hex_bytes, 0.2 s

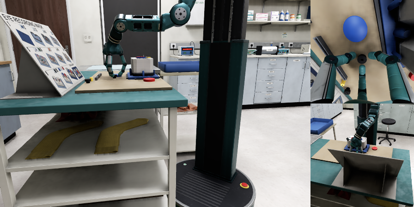R -207 118 1043, 0 100 0, 77 0 -64, 36, tips 0 -27 153, 23 13 152, -23 13 152. Base. Camera 1014, 0 26 97, 100 1 0

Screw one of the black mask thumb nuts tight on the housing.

802804839800800800C0A800800800800800800800800800800800800
